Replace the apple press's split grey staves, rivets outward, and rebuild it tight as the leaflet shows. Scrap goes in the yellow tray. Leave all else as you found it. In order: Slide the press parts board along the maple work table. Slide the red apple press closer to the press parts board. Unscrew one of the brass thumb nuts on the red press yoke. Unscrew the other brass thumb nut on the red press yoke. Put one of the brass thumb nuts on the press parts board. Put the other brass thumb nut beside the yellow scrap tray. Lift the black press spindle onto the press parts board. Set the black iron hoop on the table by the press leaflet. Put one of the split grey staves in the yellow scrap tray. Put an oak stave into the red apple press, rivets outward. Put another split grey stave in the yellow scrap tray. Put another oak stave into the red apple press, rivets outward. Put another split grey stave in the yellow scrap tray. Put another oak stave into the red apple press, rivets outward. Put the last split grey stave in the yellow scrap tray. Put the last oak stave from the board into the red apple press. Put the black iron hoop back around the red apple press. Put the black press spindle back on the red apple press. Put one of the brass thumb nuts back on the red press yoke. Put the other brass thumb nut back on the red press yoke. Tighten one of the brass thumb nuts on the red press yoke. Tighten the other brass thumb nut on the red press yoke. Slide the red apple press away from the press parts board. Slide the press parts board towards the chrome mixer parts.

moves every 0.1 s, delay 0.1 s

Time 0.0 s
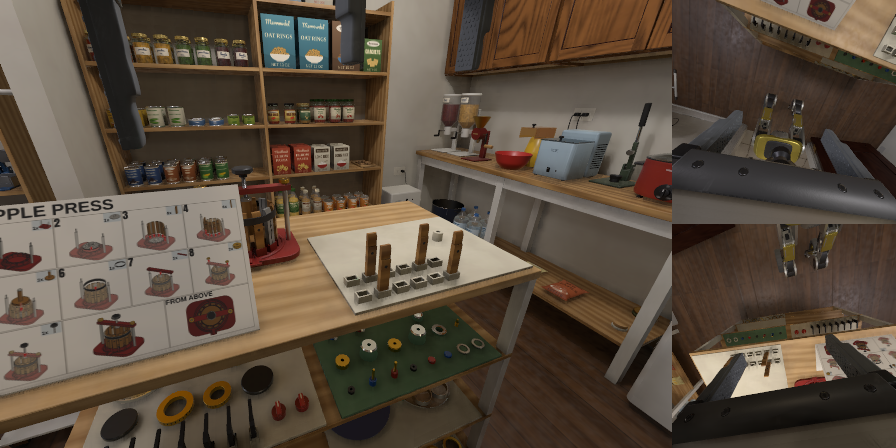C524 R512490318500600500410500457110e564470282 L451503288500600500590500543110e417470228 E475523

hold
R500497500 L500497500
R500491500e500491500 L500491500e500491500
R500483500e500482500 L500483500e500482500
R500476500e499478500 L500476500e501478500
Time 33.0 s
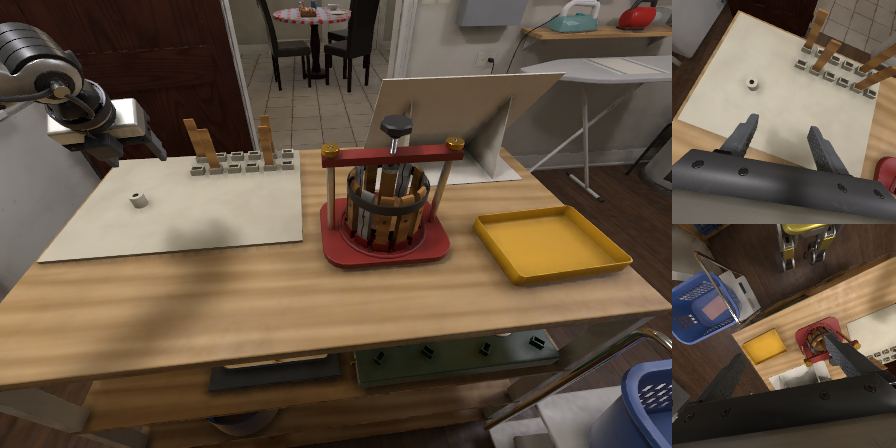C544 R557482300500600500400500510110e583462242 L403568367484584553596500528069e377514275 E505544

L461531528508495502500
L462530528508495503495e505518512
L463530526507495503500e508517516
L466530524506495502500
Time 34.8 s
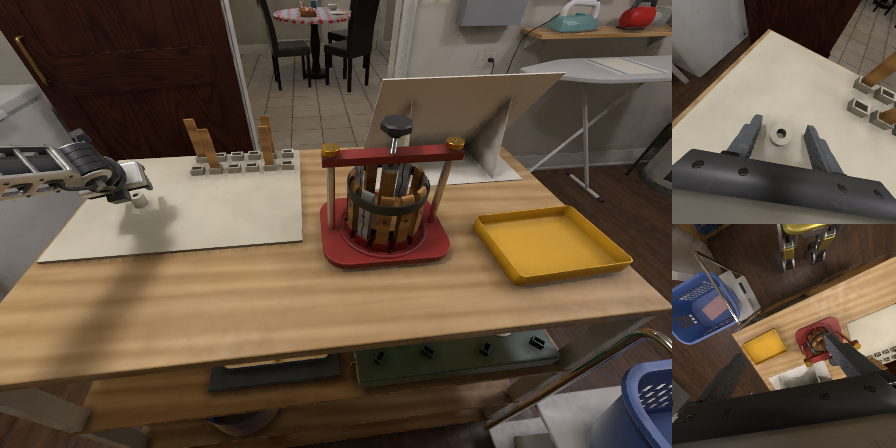C544 R557482300500600500400500510110e583462242 L374602387470571564591500542059e384530288 E505544

L500513500
L500509500
L500504500
hold
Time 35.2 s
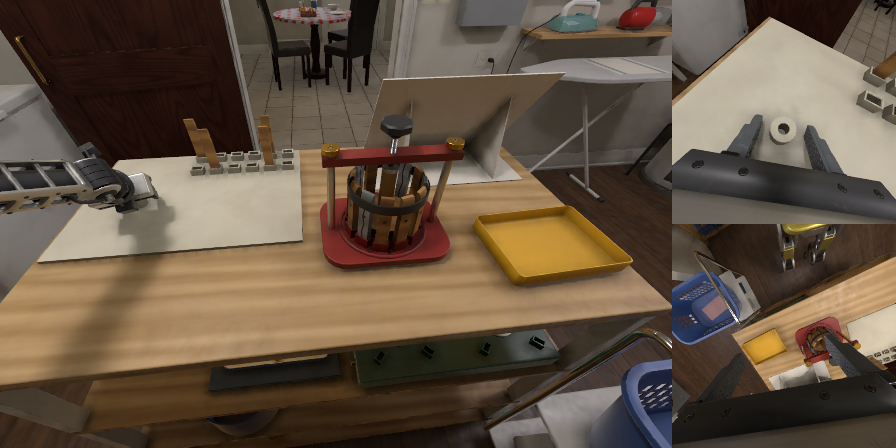C544 R557482300500600500400500510110e583462242 L374608388470571564591500542059e386533290 E505544

hold
L500500500500500500460
L500500500500500500460
L500500500500500500460
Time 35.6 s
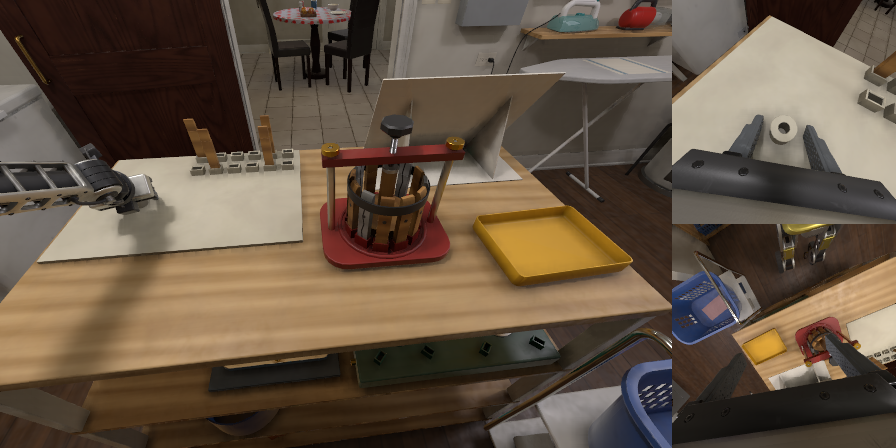C544 R557482300500600500400500510110e583462242 L374608388470571564591500542041e386533290 E505544

hold
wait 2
L501501501
L501503501
L501505501
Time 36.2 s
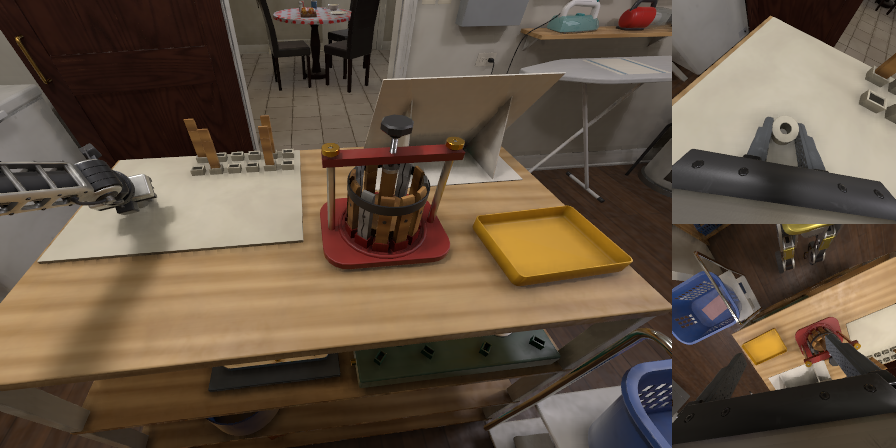C544 R557482300500600500400500510110e582462243 L374608388470571564591500542030e386533290 E505544

L501506500
L501506498
L500506496
L500506492
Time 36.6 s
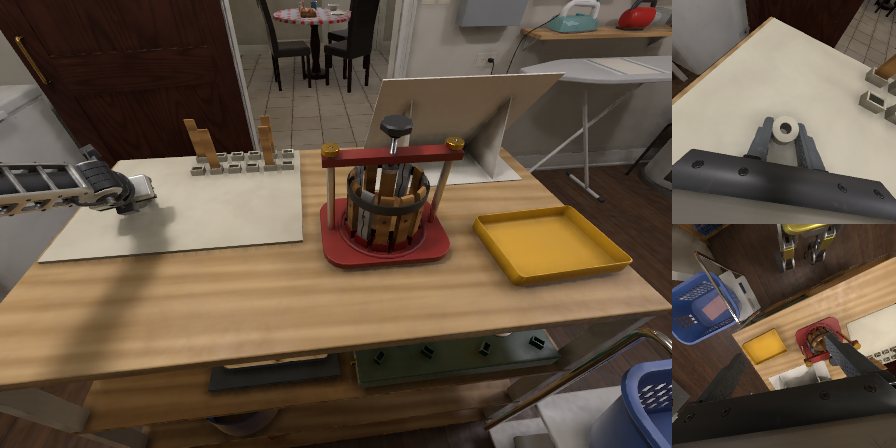C544 R557482300500600500400500510110e583462243 L374608387469570564590500543030e386534290 E505544

L499506486
L498506481499501500500
L496506478
L495506476499501500500
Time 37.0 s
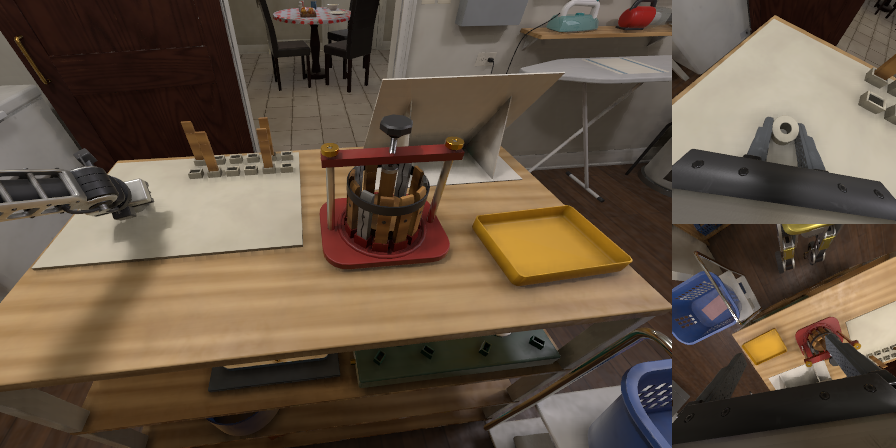C544 R557482300500600500400500510110e582462243 L374608383469570565590500543030e383533287 E505544

L494506473499500500500
L493506472
L493506472
L494506472498500500500
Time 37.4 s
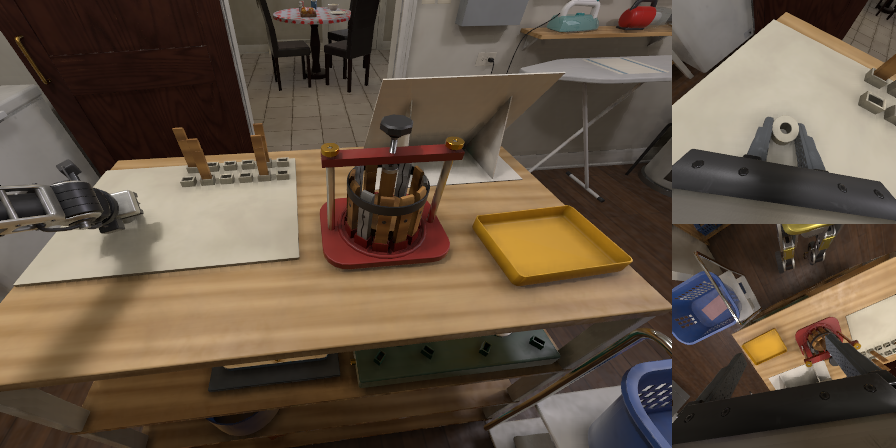C544 R557482300500600500400500510110e582462243 L372608373468569565590500544030e377532278 E505544

L494506472
L494506472
L494506472498500499500
L494506472
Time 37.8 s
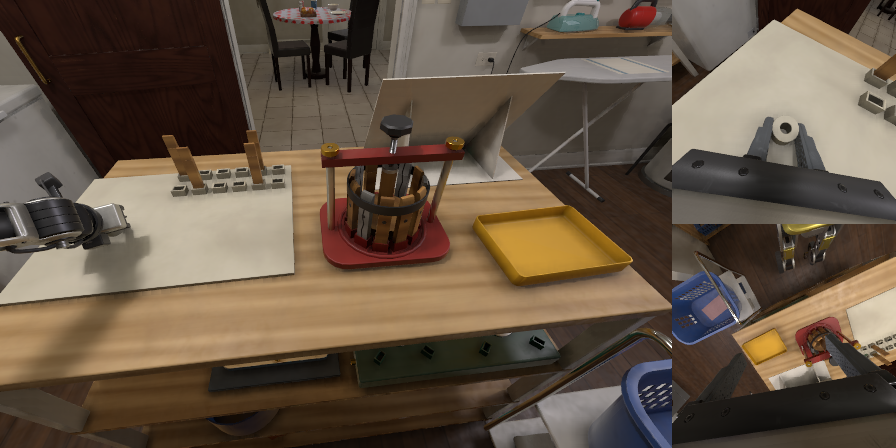C544 R557482300500600500400500510110e582462242 L371608362468569565589500545030e372532269 E505544

L494506472498499499500
L494506472
L494506472
L494506471
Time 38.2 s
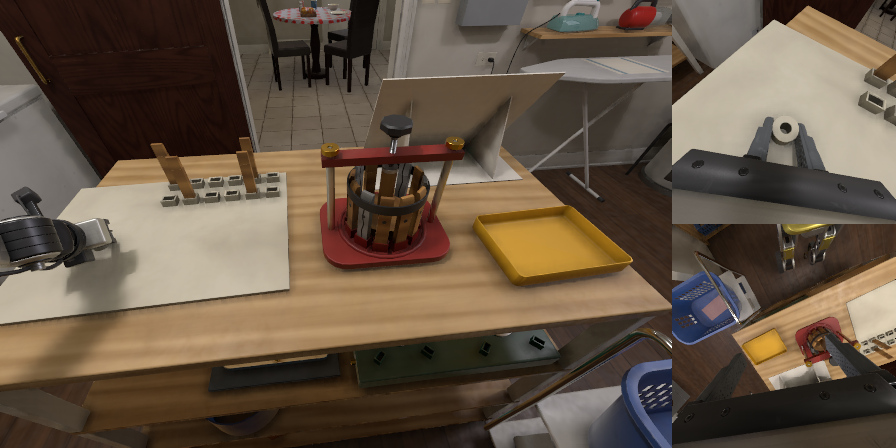C544 R557482300500600500400500510110e582462242 L369608352467569564589500546030e369531260 E505544

L494507471498499499500
L494507472
L494507472
L494507471498499499500
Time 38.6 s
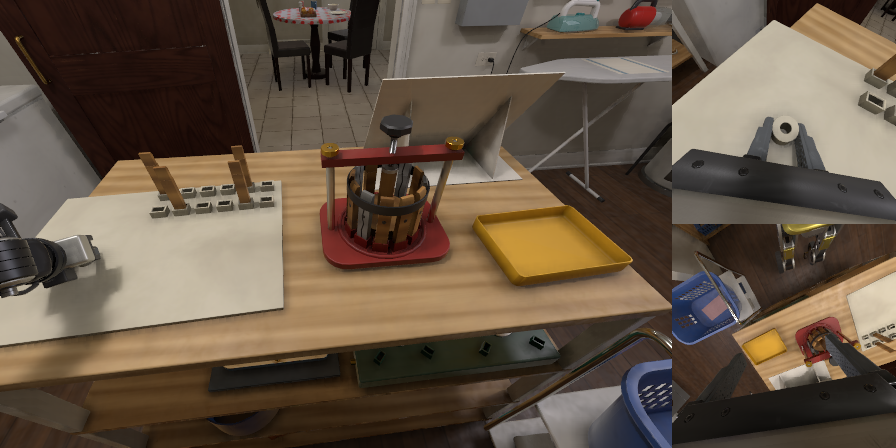C544 R557482300500600500400500510110e582462242 L367608342467569564589500546030e366531251 E505544

L494507471
L494507471498499499500e500500475
L494507471e500501475
L494506471498499499500e501501474
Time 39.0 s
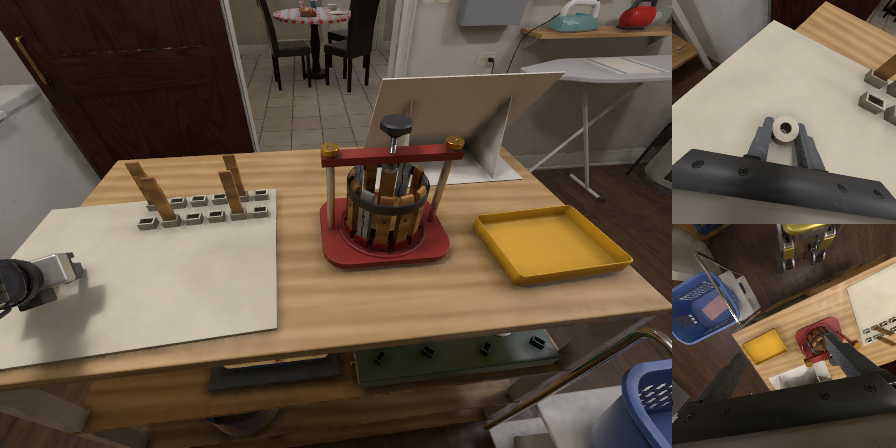C544 R557482300500600500400500510110e582462242 L365608331466569564588500547030e365530241 E505544

L494506471e503507469
L494506471498499499500e505514466
L495507472498498499500e506514466
L496507474e507511471
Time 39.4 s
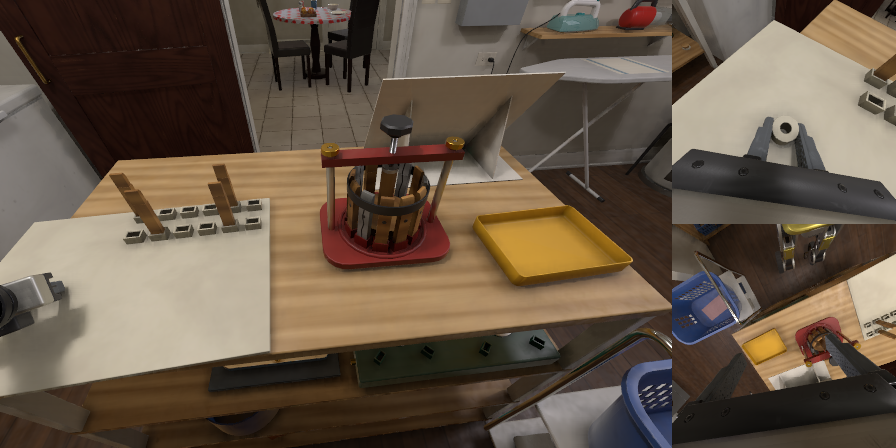C544 R557482300500600500400500510110e582462242 L364608321465569563588500548030e366533228 E505544

L496507476e507507475
L496507479e506503479
L496507482e505502484
L497507486498499499500e504502489
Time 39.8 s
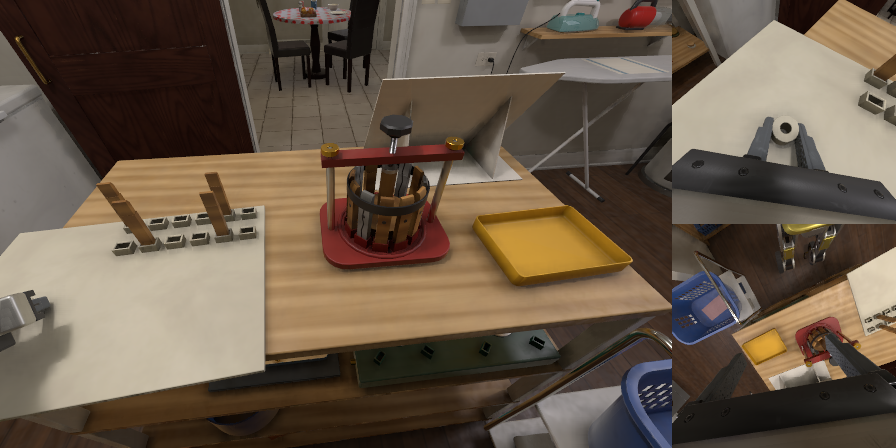C544 R557482300500600500400500510110e582462242 L363608313465569563587500549030e369537217 E505544

L497506489e503502494
L497503492e502500496
L498501494
L498500496
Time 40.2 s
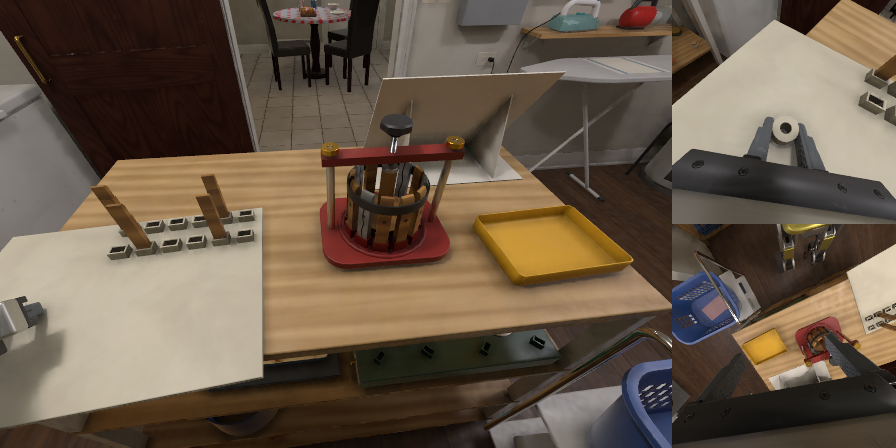C544 R557482300500600500400500510110e582462242 L362608311464569562587500550030e371537213 E505544

hold
hold
hold
R501506504498505500500 L499500499499501500528
R502513510494511501500 L500499498
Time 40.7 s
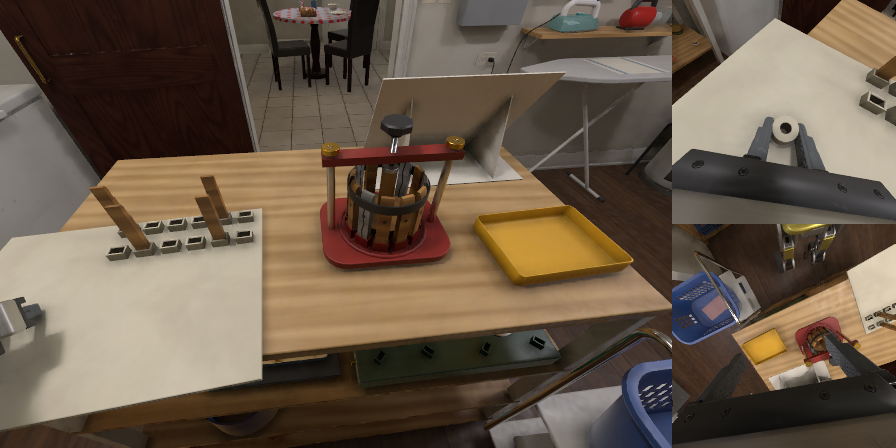C544 R557482300500600500400500510110e582462242 L362608310464570562586500550030e371537213 E505544

R502523519490519503500 L501492496
R503531527487526505500e502512534 L503484495
R503536531485529507500e508521541 L504477493
R503538532485530508488e513528542 L505473492
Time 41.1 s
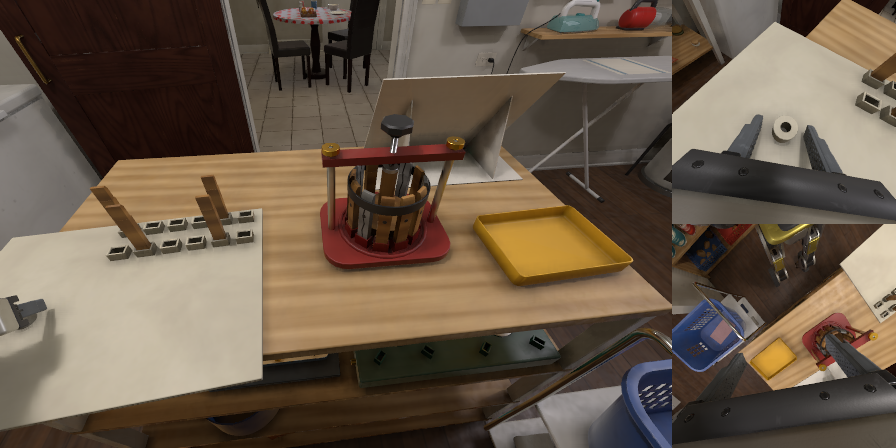C544 R558491308494599487407499536110e582465252 L363604309465570561587500550058e371535211 E505544

R502538533486531510500e516532538 L504475492
R501537534488532512474e516533532 L505480494
R500537536489532514500e517535526 L510486500501502500500
R500537537491532515483e517534520 L517489507501505500500
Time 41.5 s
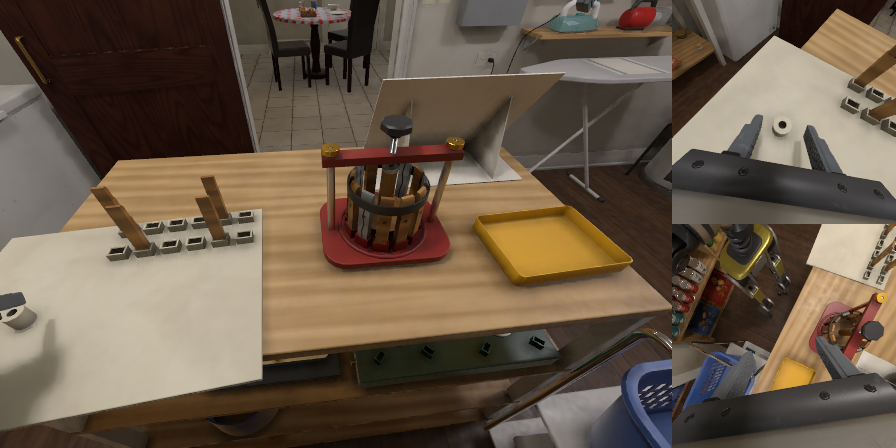C544 R558508323469592474434499575082e588478269 L365594306465571561587501549058e374530205 E505544

R501536539493532516500e519535514 L529487514500510500500
R501536540495532516483e521535508 L541483519500514500500
R501536541497533517500e521530502 L547480521501515501500
R502535541499532518483e521527496 L549479521502516501497
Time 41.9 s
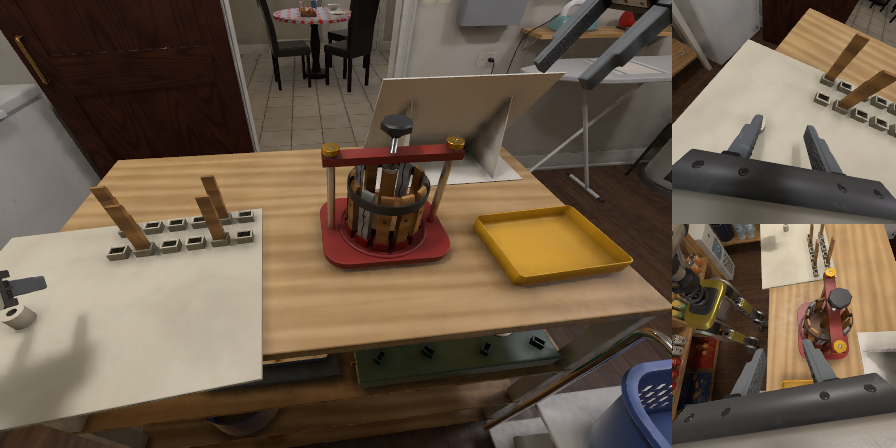C544 R559522338442580483472499596051e596494276 L375588310472570565592500539058e372529208 E505544

R503533541501531517500e521527492 L551479522501517500500
R503531539503529516496e519524491 L551479522501517500500
R503524530504523512500 L551479522501517500496
R503515519503515507500 L551478522501517500492
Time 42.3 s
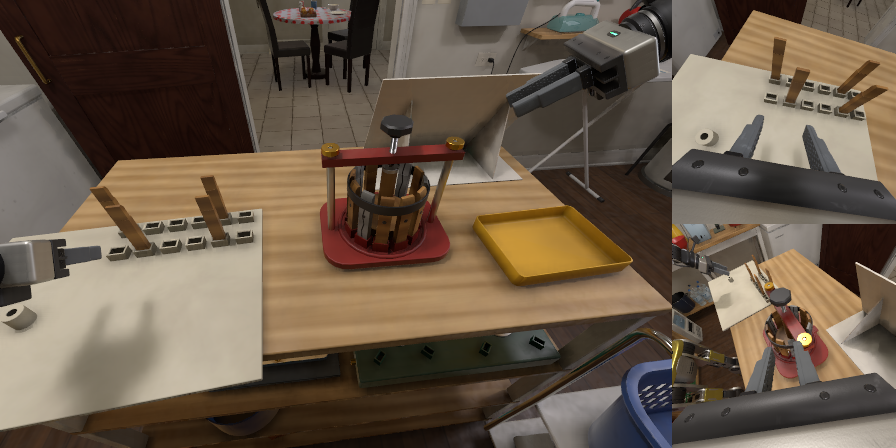C544 R560540357422559519524501597027e604505275 L400578321490569572599501512055e368529220 E505544

R500506509502507503500 L552478521501517499500
R500501503501502501500 L552478521501517499496
L551479521502516500500
R500500500 L551479521502517500497
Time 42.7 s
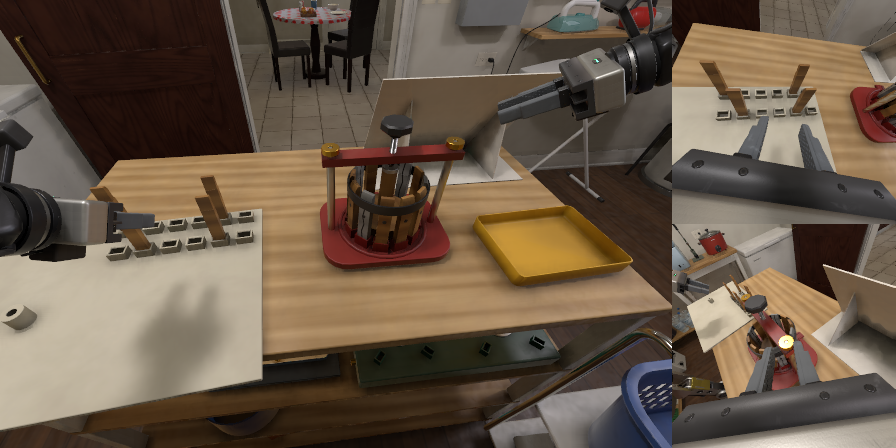C544 R561544363421553532538500593027e607509273 L423568330510568573599500487043e366528240 E505544

L552478521501517499500
Re500500499 L552478521501517499496e513492550
L551478520501517499500e517488547
L551477520501517500496
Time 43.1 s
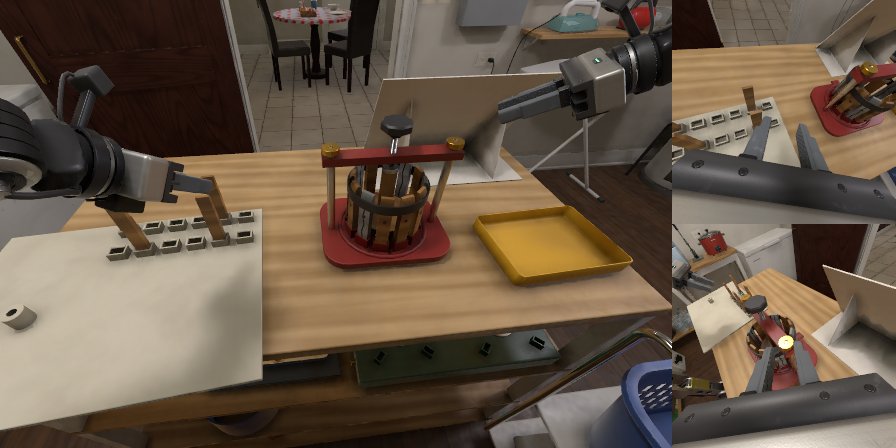C544 R561544363421553532538500593027e607509273 L445559339528567569592500462036e369526262 E505544

L551478519501517499500
L551479519501517499496
L549479519501516499500
L546480517501515499500
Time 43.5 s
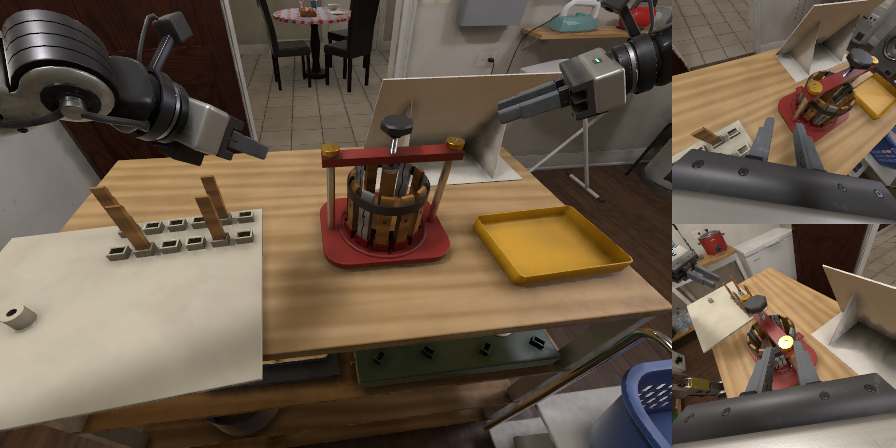C544 R561544363421553532538500593027e607509273 L468549348546566560579500439028e380521282 E505544

L535485513501511499500
L522490508501507499500
L510495503501504499500
hold
